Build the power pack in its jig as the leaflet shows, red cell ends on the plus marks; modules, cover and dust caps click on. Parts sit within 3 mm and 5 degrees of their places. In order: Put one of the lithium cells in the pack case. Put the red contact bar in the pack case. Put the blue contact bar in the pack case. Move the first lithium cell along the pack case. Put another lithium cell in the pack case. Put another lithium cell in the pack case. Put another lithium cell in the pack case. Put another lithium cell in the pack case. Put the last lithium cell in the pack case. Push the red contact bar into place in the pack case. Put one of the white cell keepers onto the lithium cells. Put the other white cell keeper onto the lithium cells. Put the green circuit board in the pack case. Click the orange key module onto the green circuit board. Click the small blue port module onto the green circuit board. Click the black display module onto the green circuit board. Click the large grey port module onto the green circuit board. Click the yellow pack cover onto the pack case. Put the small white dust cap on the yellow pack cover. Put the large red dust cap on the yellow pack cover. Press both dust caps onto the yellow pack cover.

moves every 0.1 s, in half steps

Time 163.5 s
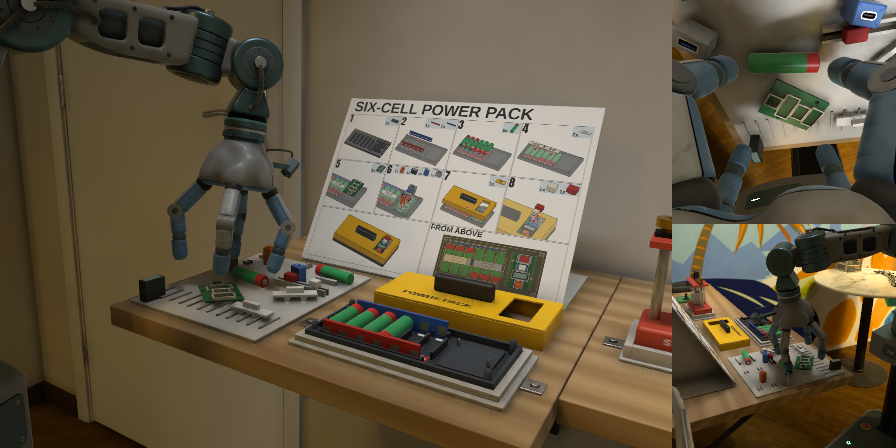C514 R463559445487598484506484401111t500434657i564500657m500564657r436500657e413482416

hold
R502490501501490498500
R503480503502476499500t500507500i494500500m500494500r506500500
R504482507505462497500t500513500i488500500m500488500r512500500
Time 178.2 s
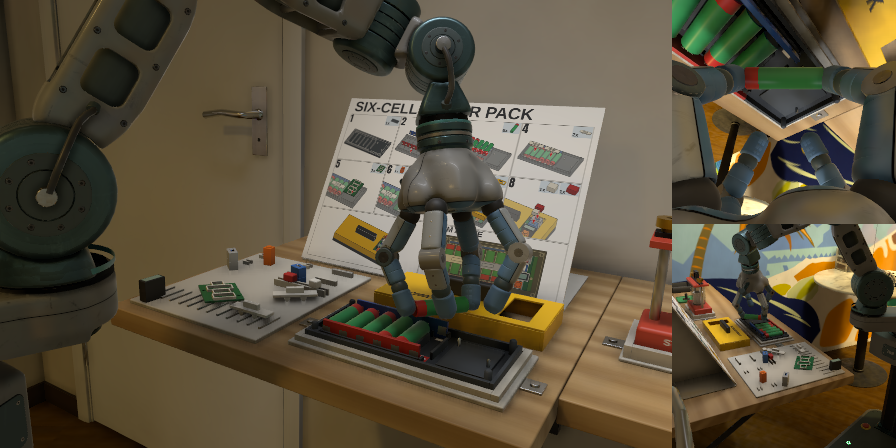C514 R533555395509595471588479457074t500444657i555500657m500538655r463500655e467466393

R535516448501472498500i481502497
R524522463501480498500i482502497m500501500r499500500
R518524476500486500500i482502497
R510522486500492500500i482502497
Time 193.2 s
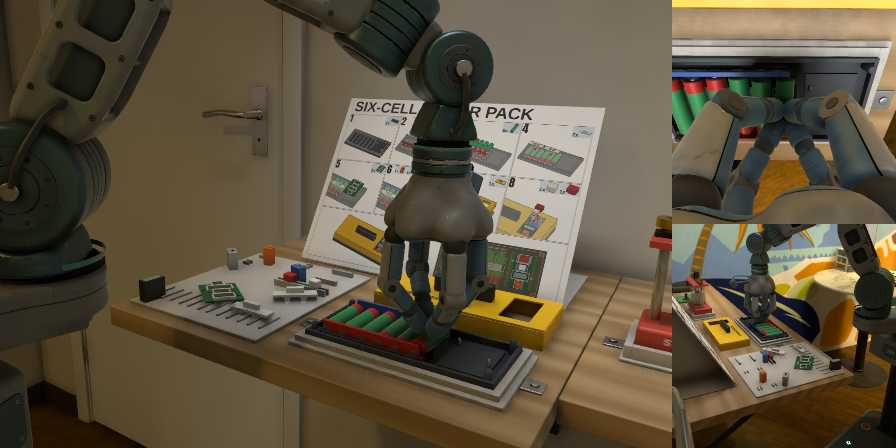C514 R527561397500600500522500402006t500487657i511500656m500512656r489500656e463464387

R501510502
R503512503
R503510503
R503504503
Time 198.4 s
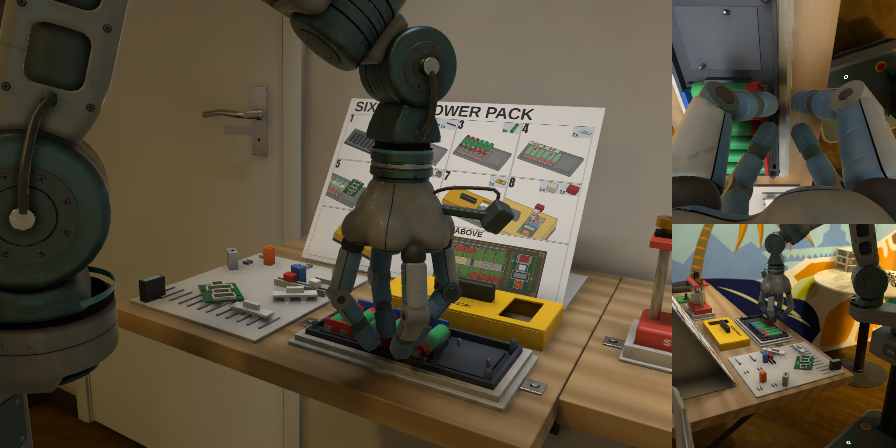C514 R516561388500600499403500478025t500479657i523500657m500524658r479500657e459459366

R507502512t500497501r497500501
R507498512t500495501r496500501
R507494512t500494502r494500502
R504488507r496500501
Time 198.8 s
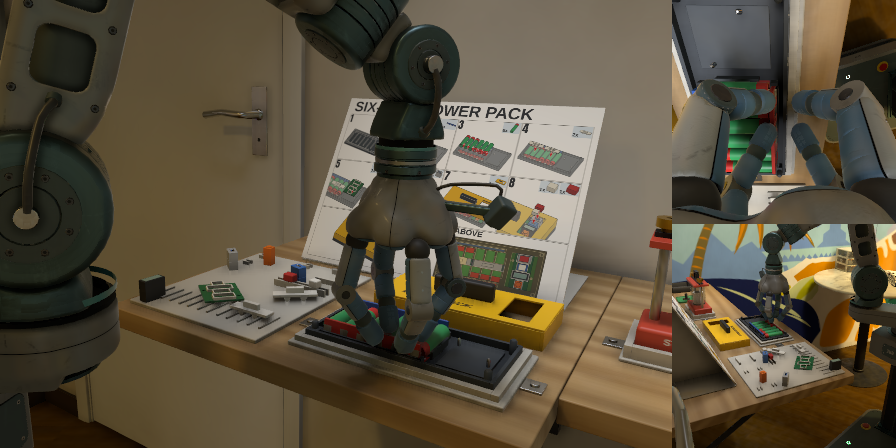C514 R517561390500600500403500478029t500476657i523500657m500524658r477500657e459459366

R501482502t500501500r499500500
R501488502r501500500
R501496502
hold
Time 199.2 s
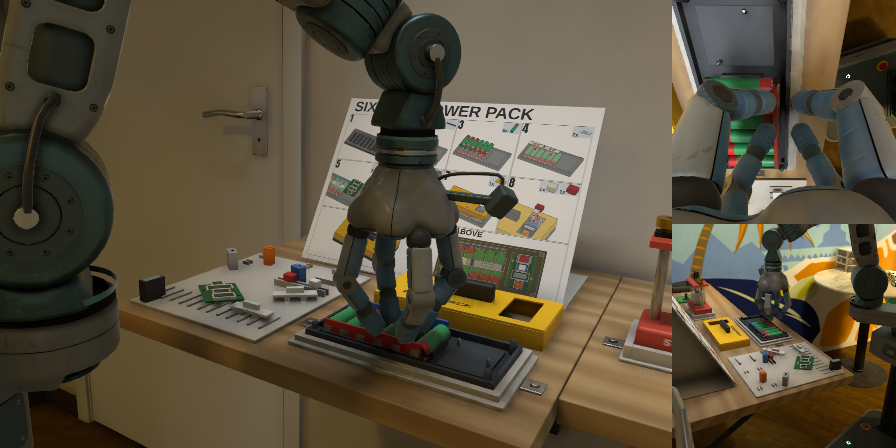C514 R517558391500600500403500478028t500476658i523500657m500524658r476500657e459459367

hold
R493506508
R488512517
R487516517
R489518509
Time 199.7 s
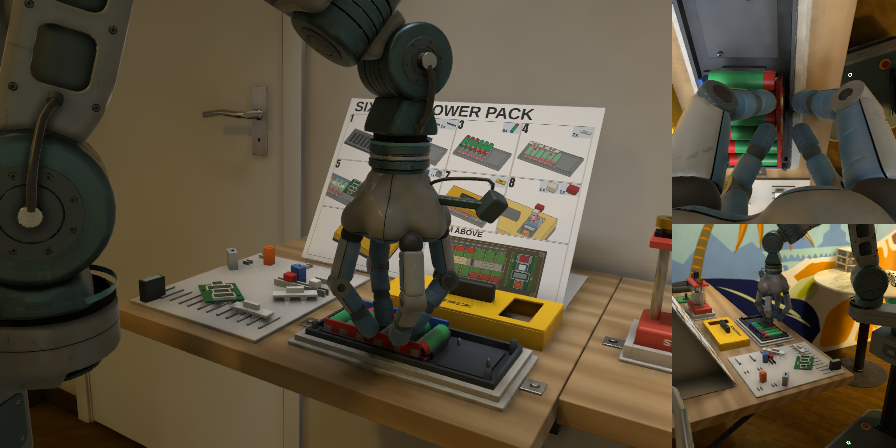C514 R515560393500600500403500478028t500476657i523500657m500524658r476500658e459459368

R494512500
R495504496
R496502493
R496502493
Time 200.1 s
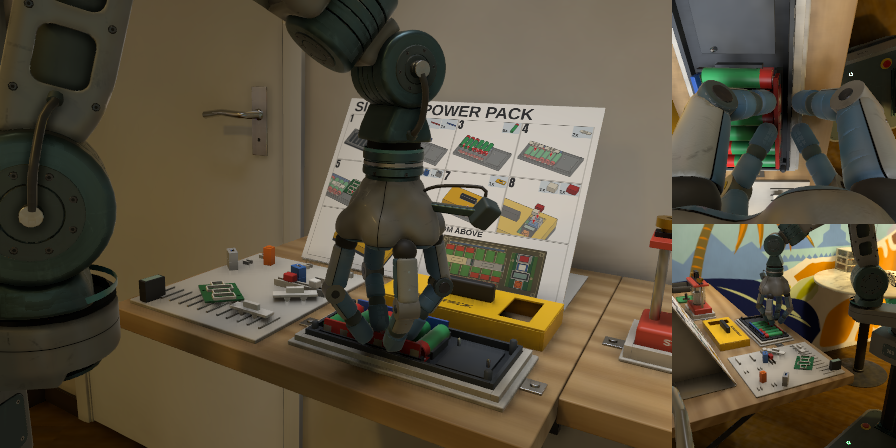C514 R514562393500600500403500478028t500476657i523500657m500524658r477500657e458459368

hold
R500500500
R507494511
R515488526
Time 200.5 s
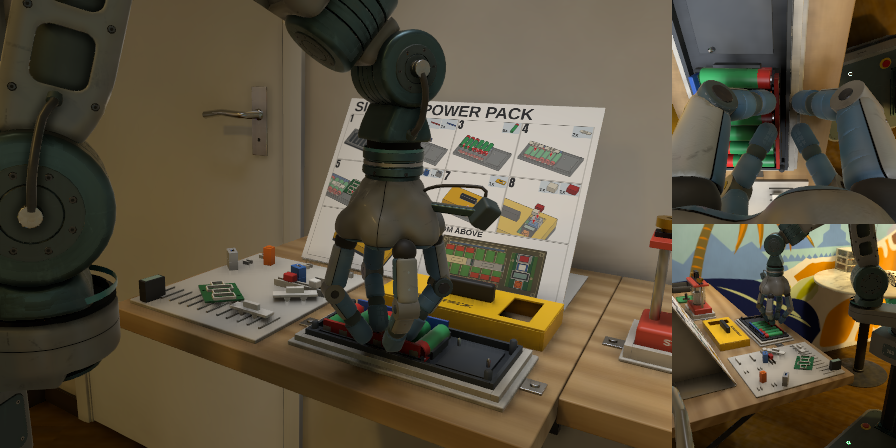C514 R515561393500600500403500478028t500476657i523500657m500524658r477500657e458459368

R526490544
R537494557
R537500557
R531502549
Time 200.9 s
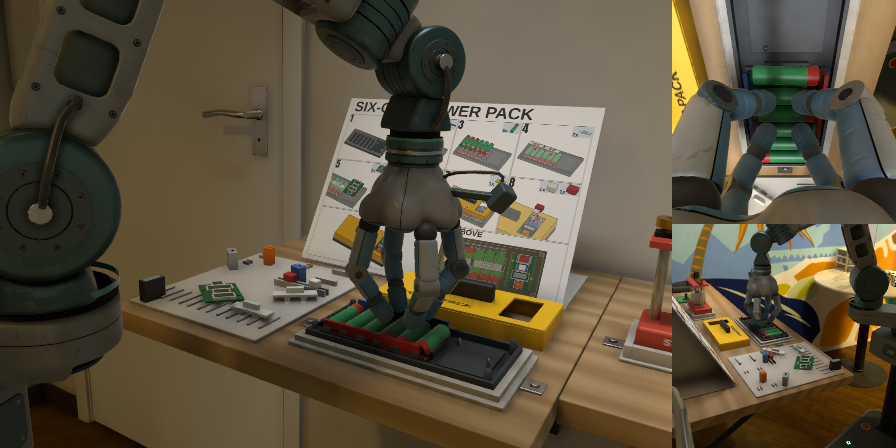C514 R521560404500600499403499478028t500476657i523500657m500524658r477500657e464461375

R521508534
R513514519
R505510506
R499504498
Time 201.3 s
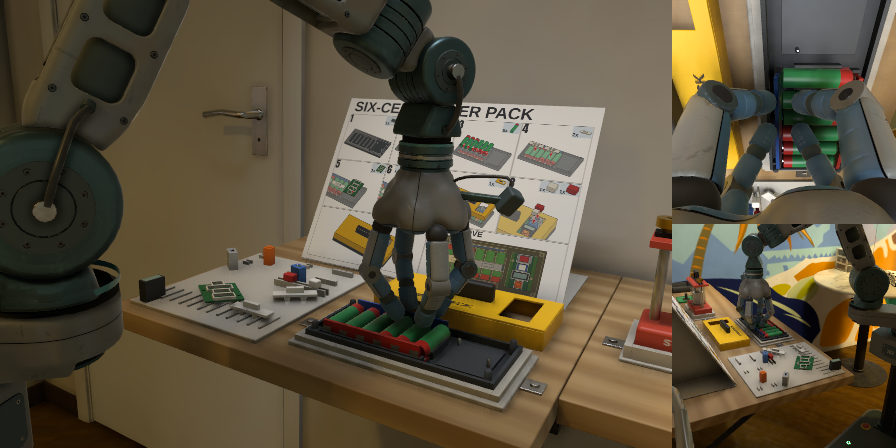C514 R524562409500600499403499478028t500476657i523500657m500524657r477500657e468464378

R497502495
R495502494
hold
R499500498
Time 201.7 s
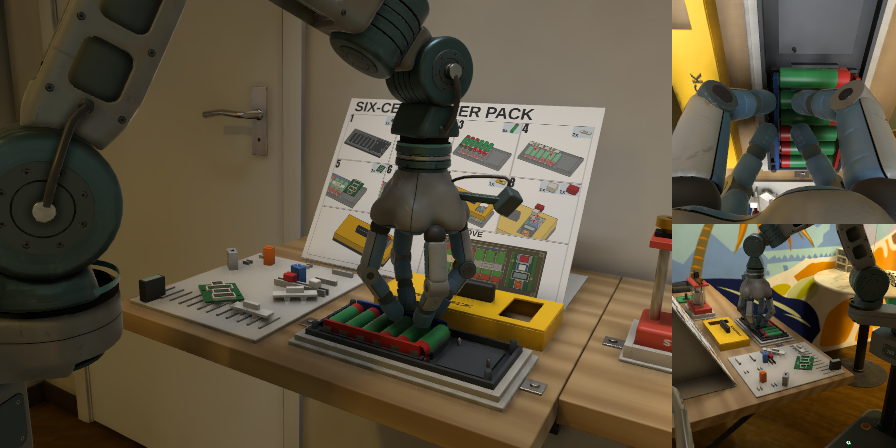C514 R524562408500600500403500478027t500476657i523500657m500523657r477500657e467463378

R501496502
R503490503
R497480497
R490470484
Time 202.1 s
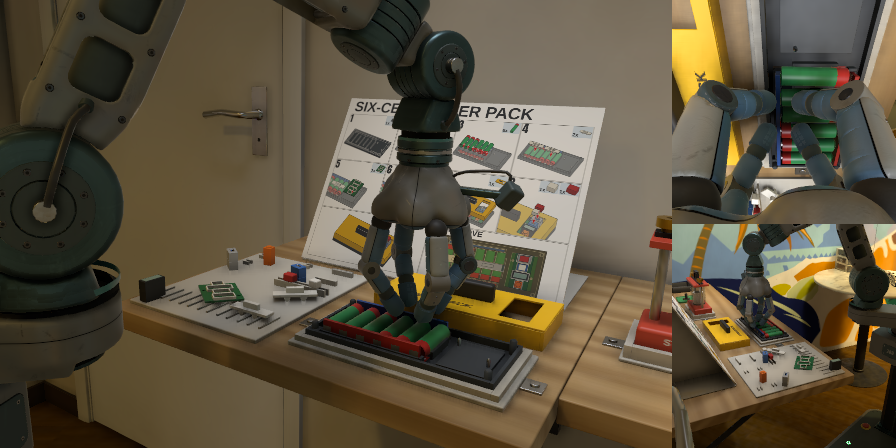C514 R524560408500600500403500478028t500476657i523500657m500524657r477500657e467463377

R485472474
R483478472
R489490482
R494496494
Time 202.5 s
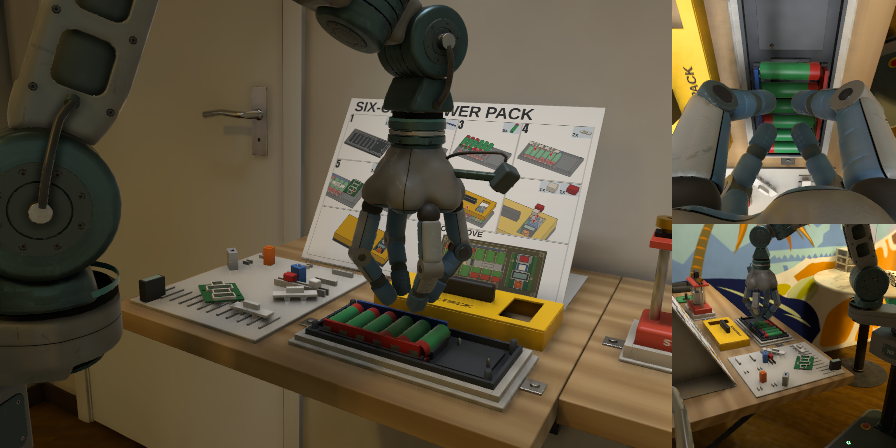C514 R521555403500600500403500478028t500476657i523500657m500524657r477500657e462460373

hold
hold
R493488502500514500500
R486480506500530500500
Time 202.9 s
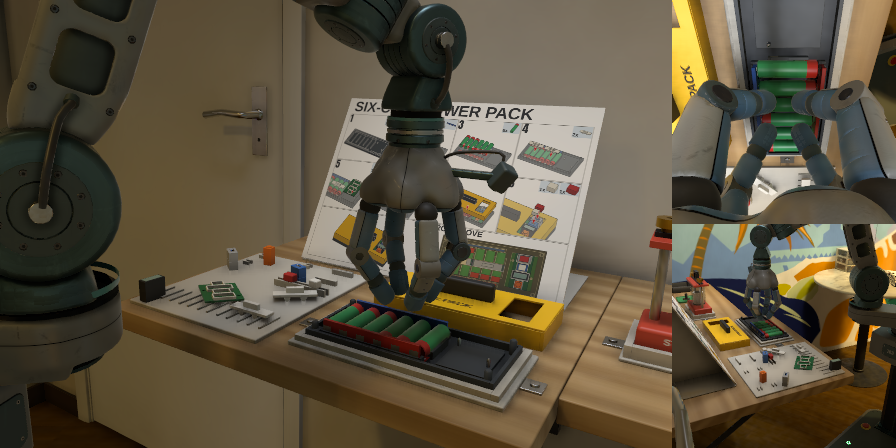C514 R521555403500600500402500479028t500476657i523500657m500524657r477500657e461460373

R474482511500550500500
R467490513500566500500
R460496515500576500500
R457498516500582500500
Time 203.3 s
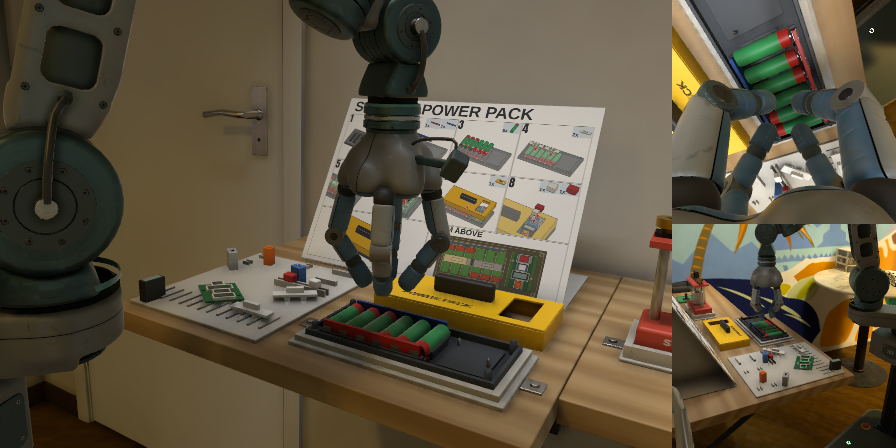C514 R515551405500600500402500519028t500476657i523500657m500524657r477500657e455458374

R457500518499584502500
R457500518499584502500
R457500516500584500500
R457500516500584500500
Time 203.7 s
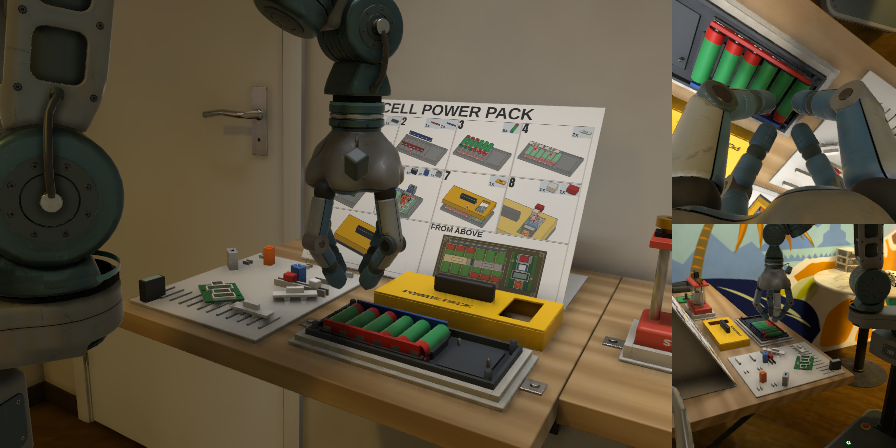C514 R505551409501600500436500577028t500476657i523500657m500524657r477500657e447457377

R457500516499584502500
R457500516499586502500
R457500516500586500500
R455500518500584500500
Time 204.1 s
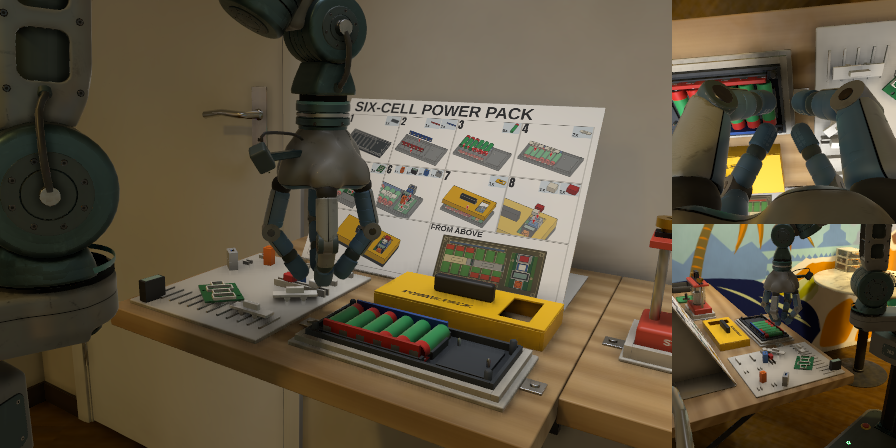C514 R495551413500600500494500600028t500476657i523500657m500524657r477500657e438456379

R457500518499584502500
R457498516499584502500e467500507
R457500516499584502500
R457500516500584500500
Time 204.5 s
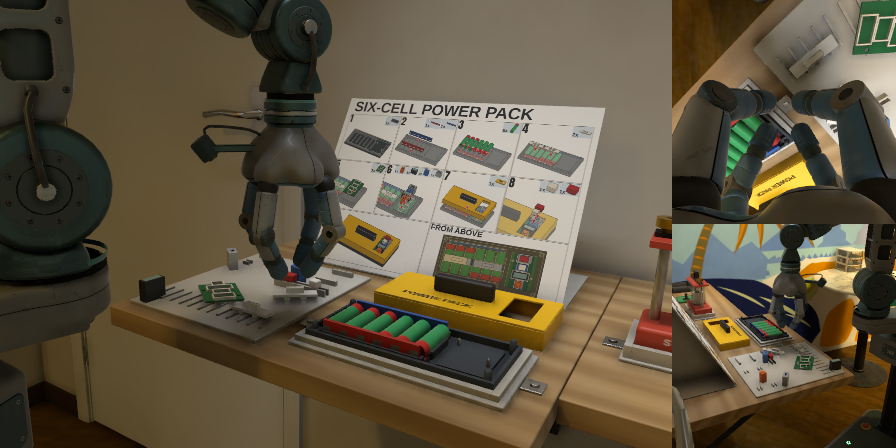C514 R486551416500600500553500585028t500476657i523500657m500524657r477500657e430456381

R457502516500582500500
R460502515500578500500
R467510513500570500500
R471520512500558500500
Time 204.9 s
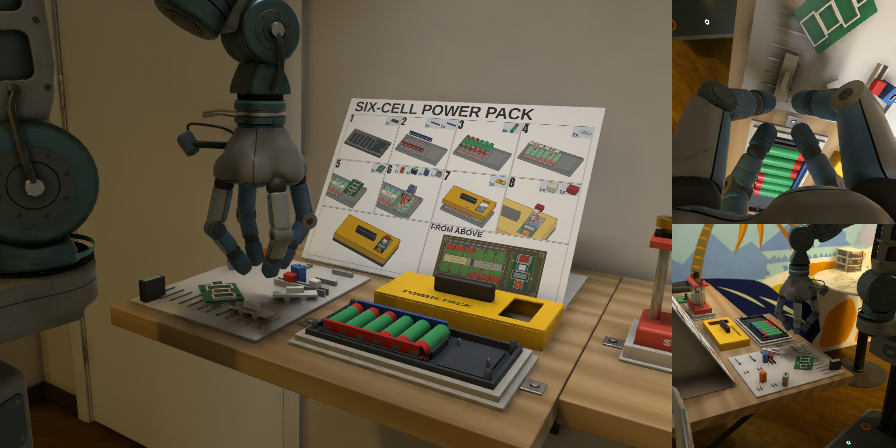C514 R478552419500600500591500542028t500476657i523500657m500524657r477500657e423457384

R479530508499540502500
R486532504499524502500
R495522503502512501500
hold
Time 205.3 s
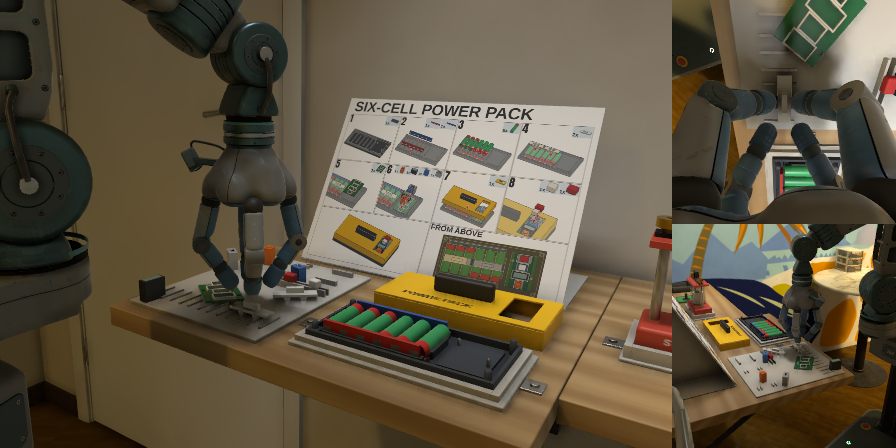C514 R475558421500600500597500523028t500476657i523500657m500524657r477500657e423456387

hold
hold
R500518500498498499500
R500534500
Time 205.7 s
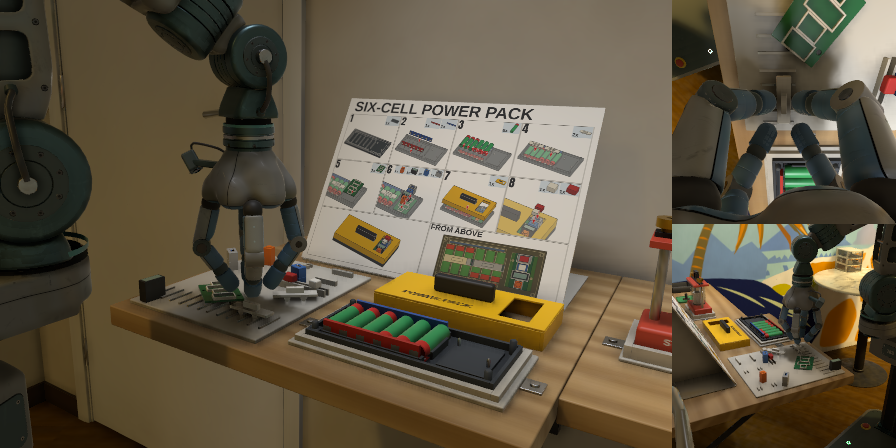C514 R475559421500600500598500522028t500476657i523500657m500524657r477500657e423456387

R502536501
R500528500
hold
R500504500
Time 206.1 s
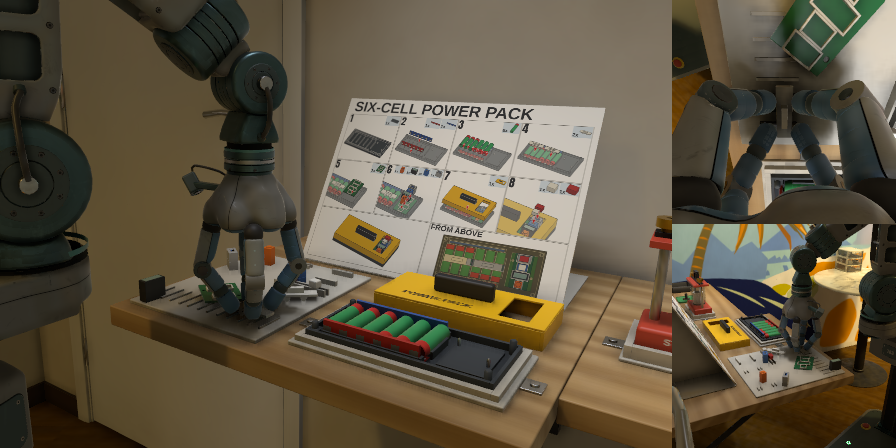C514 R475565421500600499597500523028t500476657i523500657m500524657r477500657e427456389

R500500500
Rt500505500i496500500m500495500r505500500
hold
Rt500505500i495500500m500495500r505500500
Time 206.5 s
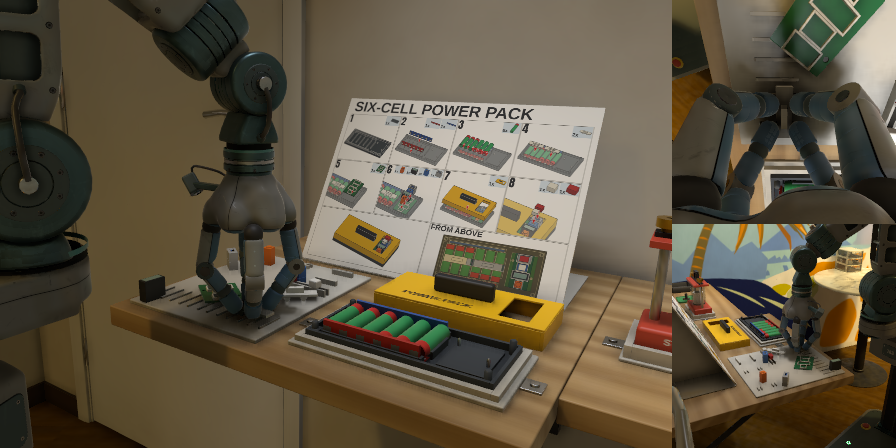C514 R475566421500600500597500523020t500481658i520500657m500520658r480500658e427456389

Rt500505500i495500500m500495500r505500500
Rt500505500i495500500m500495500r505500500
Rt500506500i495500500m500494500r506500500
Rt500506499i494500499m500494499r506500499
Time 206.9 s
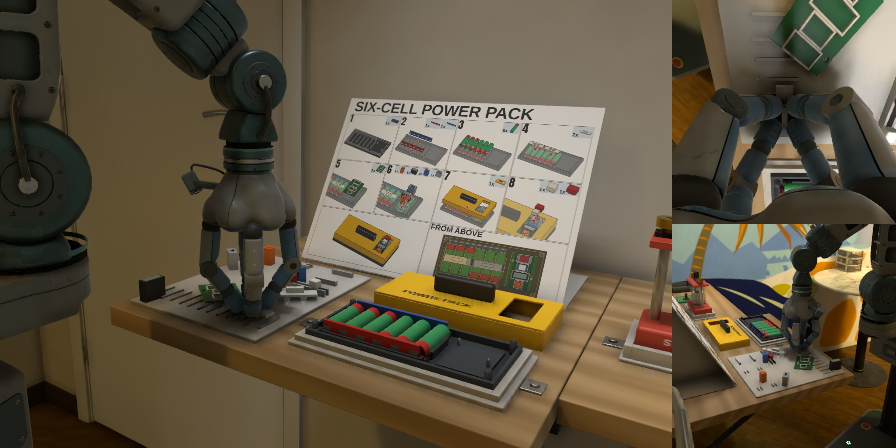C514 R475565421500600500597500523014t500484658i517500658m500517658r483500658e427456389

Rt500502499i498500499m500493499r507500499
Rt500505497i495500497m500494497r506500497
Rt500508496i490500495m500490494r510500494
Rt500511495i485500493m500485492r515500492
Rr515500492
hold
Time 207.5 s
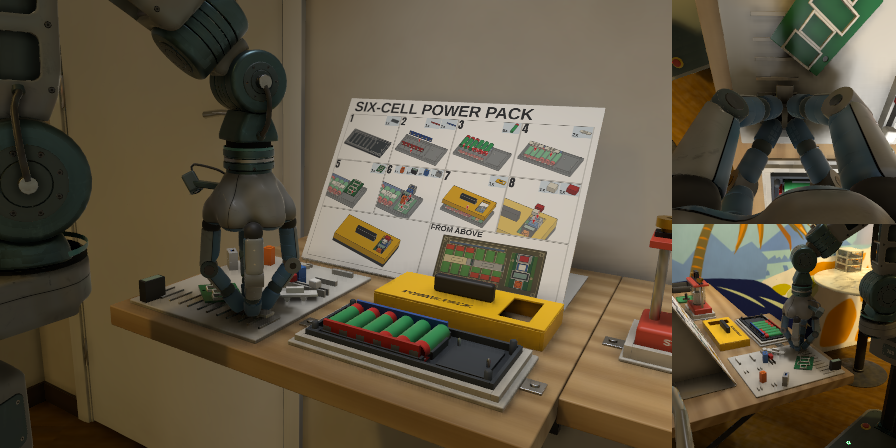C514 R475565421500600500597500523013t500485658i517500658m500517659r484500659e427456389

Rm500485492
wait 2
R500500500
R500496500
R500490500
R500488500
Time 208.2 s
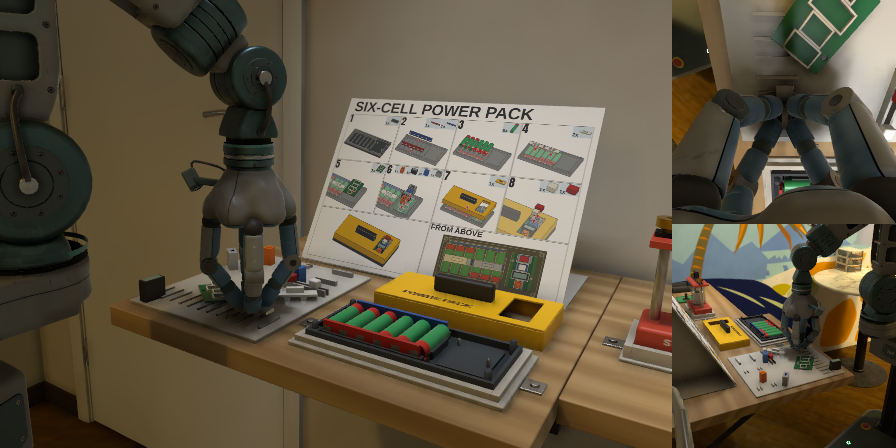C514 R475564421500600500597500523013t500485659i517500658m500517659r484500658e426456389

R500492500
hold
hold
hold
R507486498
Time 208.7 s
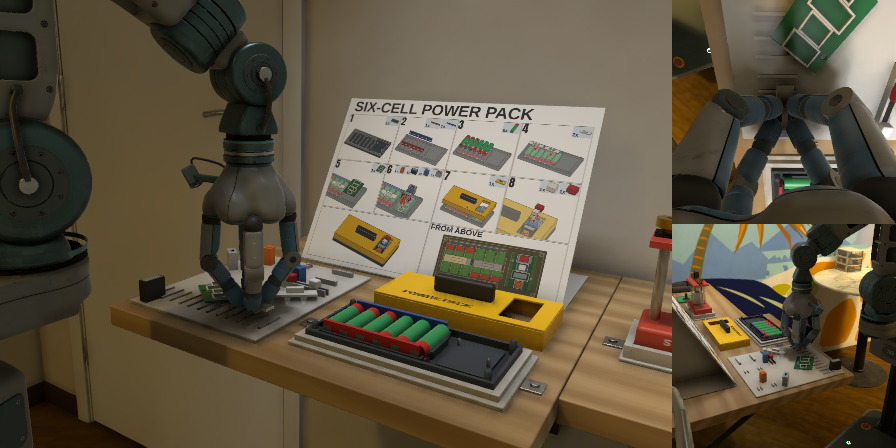C514 R475563421500600500597500523013t500485659i517500658m500517659r484500658e425456388

R516472494
R538468486
R559474478
R575484473502500501500
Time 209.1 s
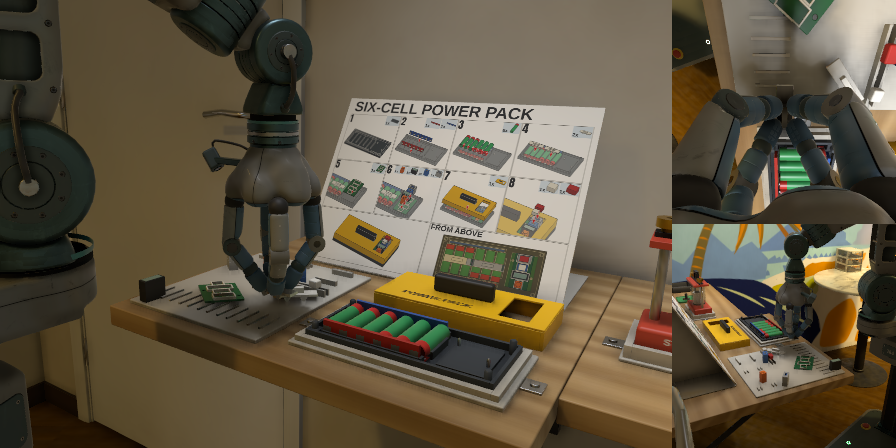C514 R482557418500600500597500523013t500485659i517500658m500517659r484500658e428456387

R584492471
R582498471
R575502473
R563504477
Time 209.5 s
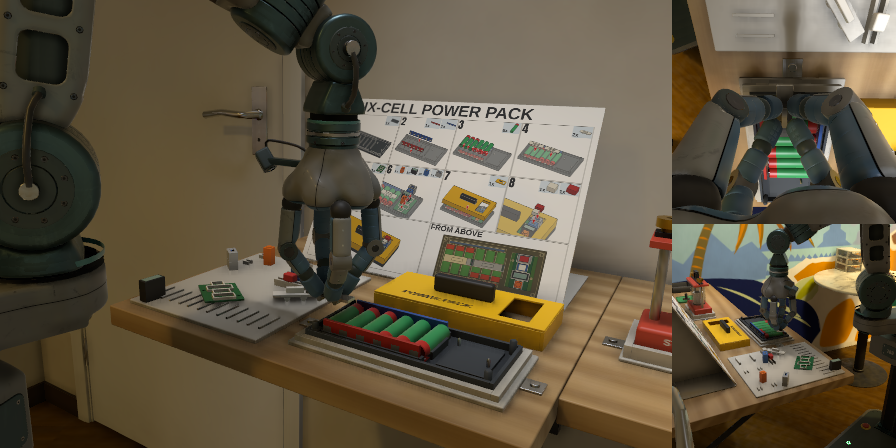C514 R501556412499600501597500523013t500485659i517500658m500517659r484500658e441457387

R551504482502498499500
R540508487
R526510489
R514506496
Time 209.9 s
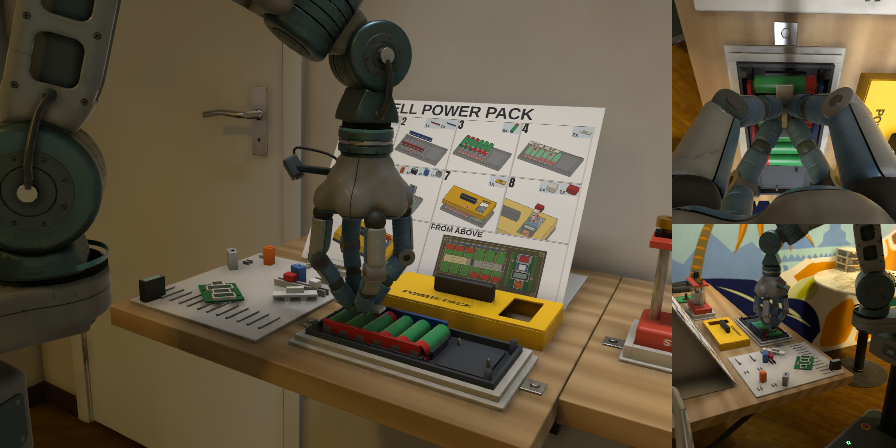C514 R508558409500600502597500524013t500485659i517500658m500517659r484500658e448459387

hold
hold
hold
R500512500
R500520500502500501500
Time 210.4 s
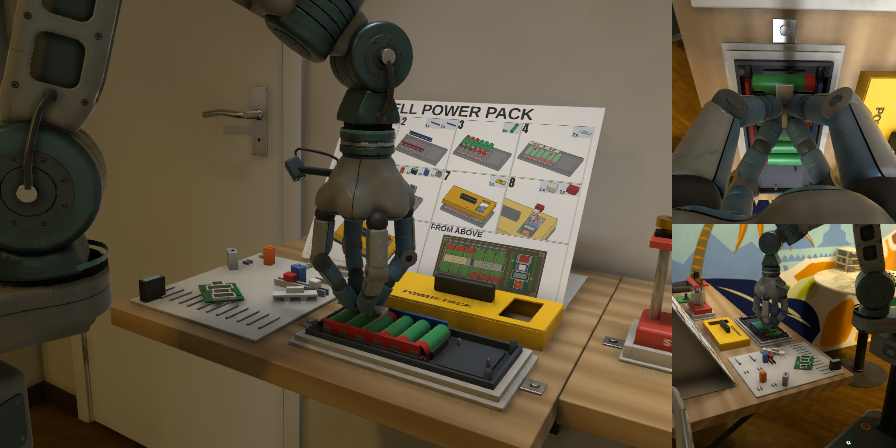C514 R509559409500600502597499524013t500485659i517500658m500517659r484500658e449459387

R498516499t500507496i489500494m500489494r511500494
Rt500501498i496500497m500496497r503500497
Rt500497499i501500499m500502499r498500499
Rt500496499i502500499r497500499
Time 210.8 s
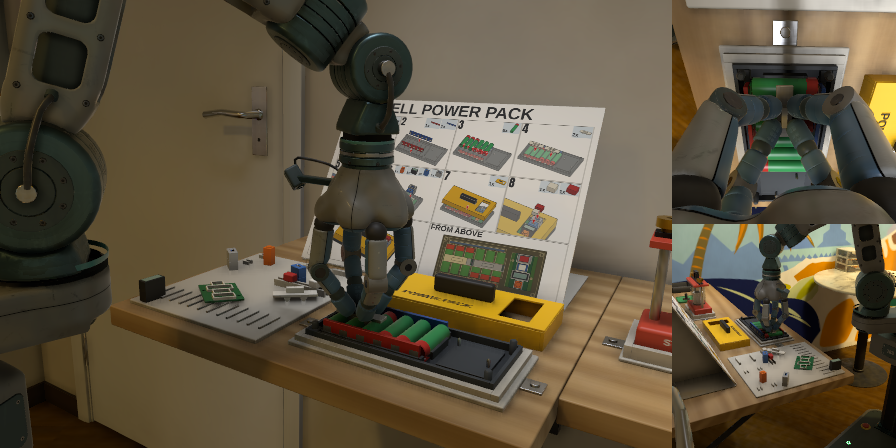C514 R508561409500600503597500524013t500484658i517500658m500517658r484500658e450459387

Rm500503500r497500500
R500500500m500502500
Rm500501500
hold
Rt500501500
hold
R499498502
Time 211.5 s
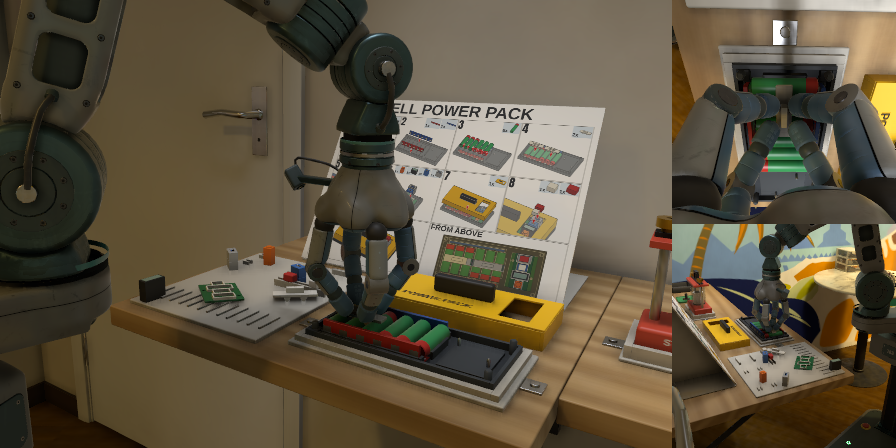C514 R508561409500600503597500524019t500481657i519500657m500519658r481500658e450459387

R495484509497496497500
R486470519495488490500t500495500i504500500m500504500r496500500
R469470541490474478500
R454478563485460468500
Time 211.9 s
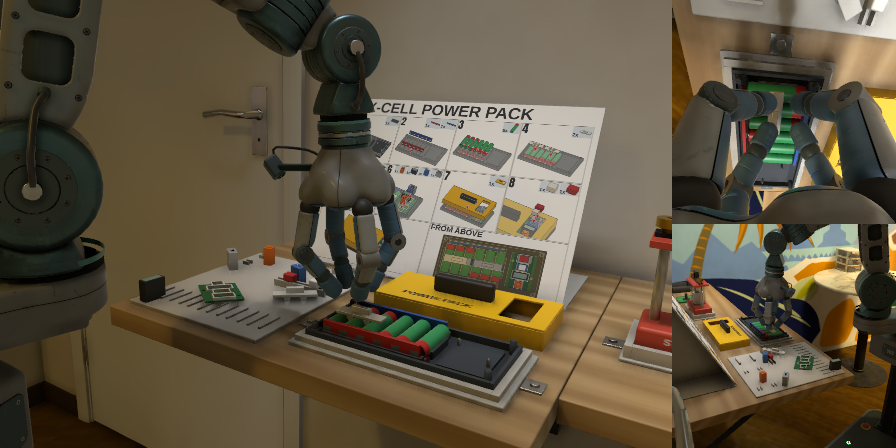C514 R504556415511599498593491536026t500477657i522500657m500522658r478500658e442458388

R444488575483450459500
R441496576486446456500
R448500568491450460500
R455504558493456467500
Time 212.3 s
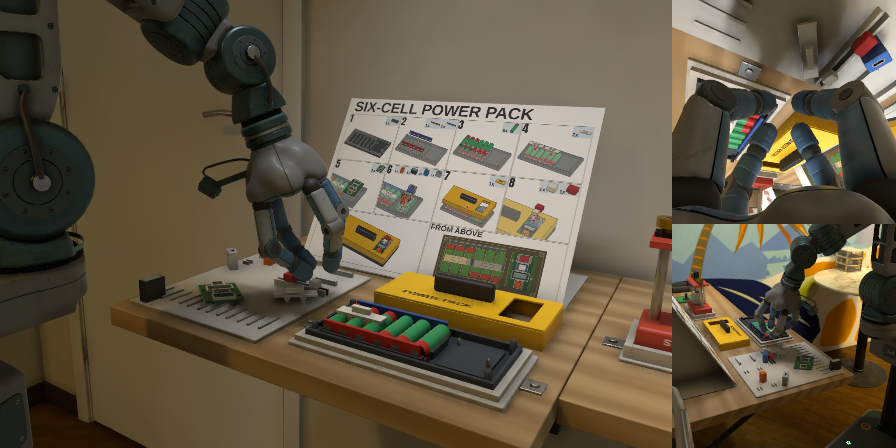C514 R494555430540592500567471568028t500476657i523500657m500523658r477500658e425456390

R466508544497466474500
R476512532499474481500
R487508517501486490500
hold
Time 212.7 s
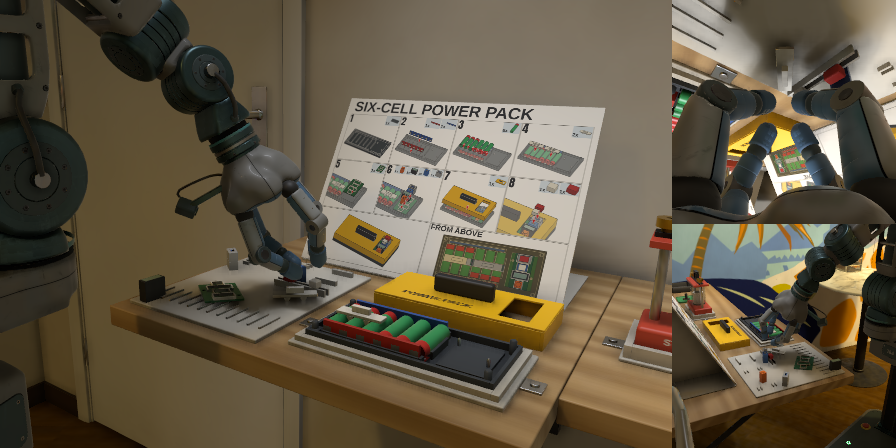C514 R490556436550587506552465578028t500476657i523500657m500523658r477500658e420456390

R499500502
hold
R500504500
R500516500
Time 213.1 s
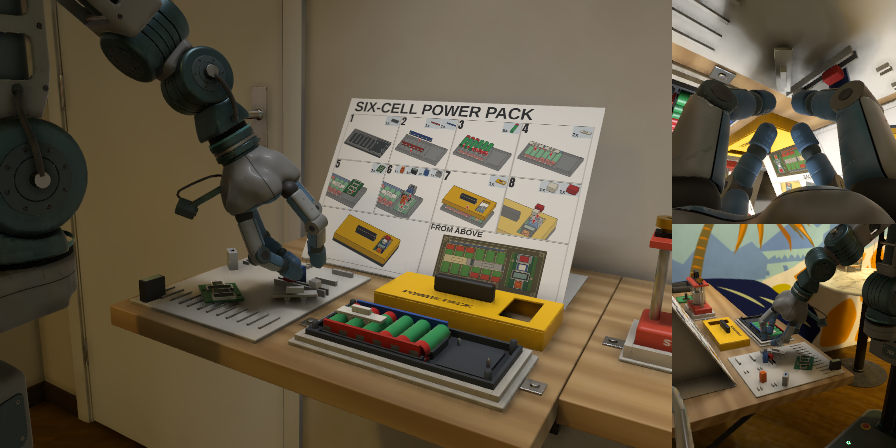C514 R490557436550587506552464577028t500476657i523500657m500523658r477500658e420456391

R501532498500498500500
R502534501
R500528500t500503500i497500500m500497500r503500500
R498516501t500502499i496500498m500495498r505500498
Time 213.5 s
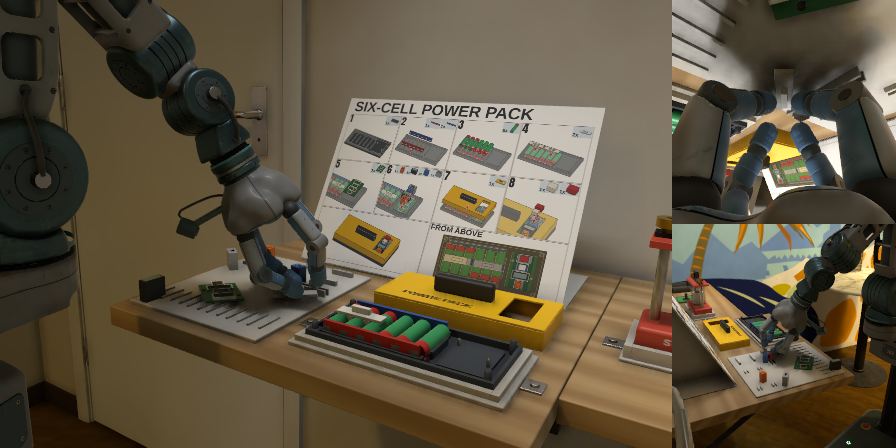C514 R490563436550587507552464578026t500477657i523500657m500523658r477500658e423457395

R496506499t500503500i496500500m500495500r505500500
R494502498t500503500i496500500m500496500
R494504498t500503501i498500501
Rt500501500i499500500m500496498r502500499
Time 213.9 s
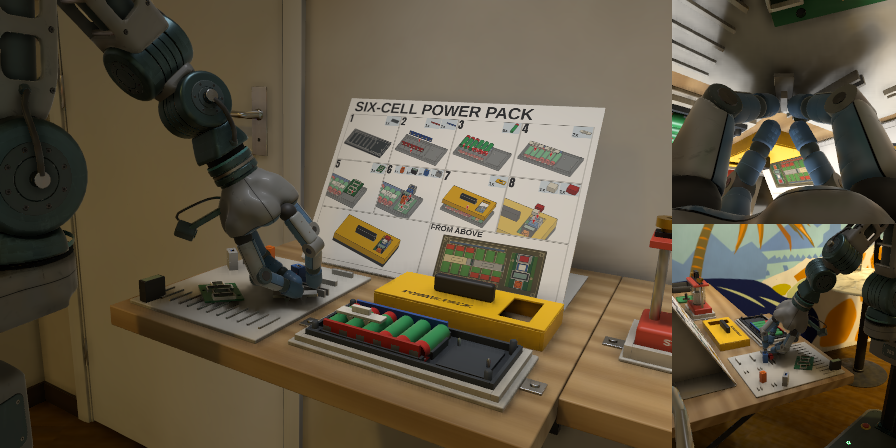C514 R489564436550586507551464578021t500481657i518500657m500521658r482500657e423457395

R498504499498500501500t500504498i494500497m500489495r508500496
Rt500508496i488500494m500483492r514500493
R498504499t500506497i490500495m500485493r510500495
Rt500508496i487500494m500487494r509500496
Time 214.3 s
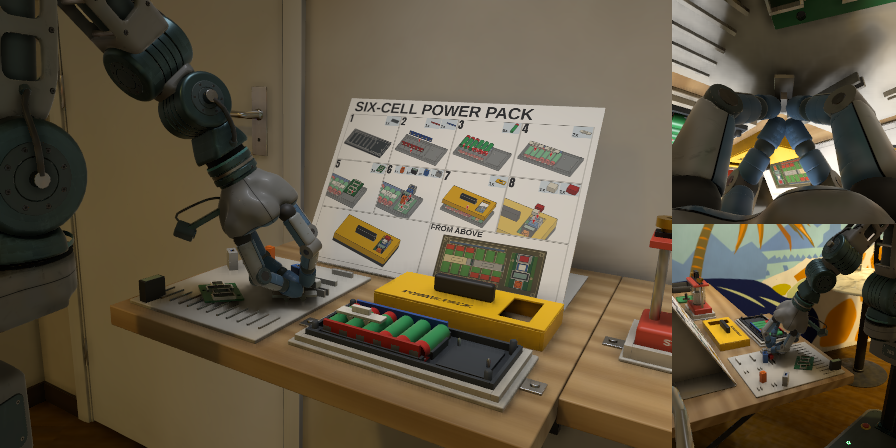C514 R489564436550586506552464578010t500483656i516500656m500512654r491500653e423457395

hold
hold
R500498500
R500494500
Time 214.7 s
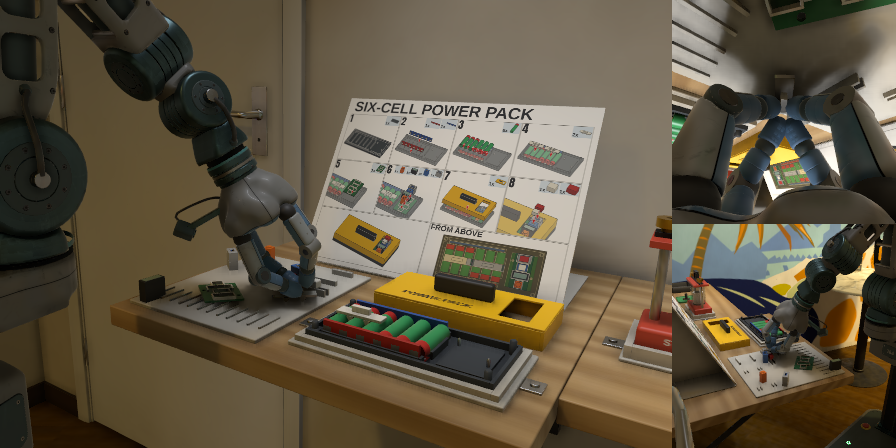C514 R489564436550587506552465578009t500483656i516500656m500511654r492500653e423457395

R500490500t500506497i490500495m500493497r504500498
R500488500t500503499i494500497m500498499r499500500
R500490500t500502499i496500498m500499500r498500501
hold
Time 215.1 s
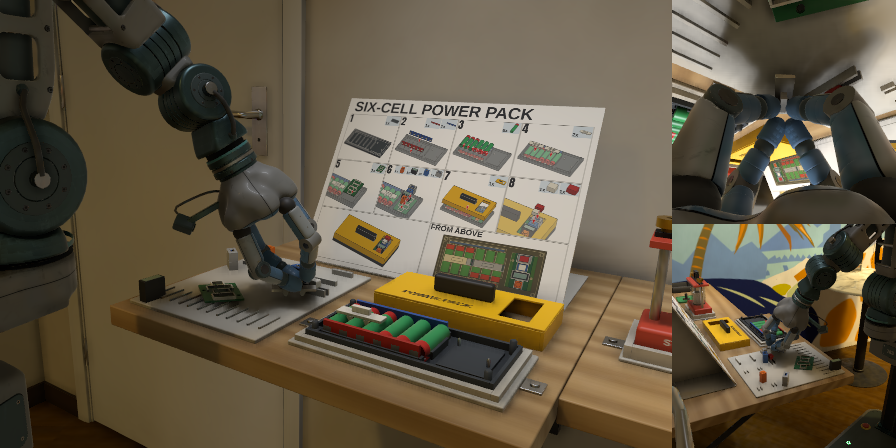C514 R489562436550587506552465578011t500482656i516500656m500512655r490500654e422457394

hold
hold
R502484499
R506468494500504500500
R518460482500510500500
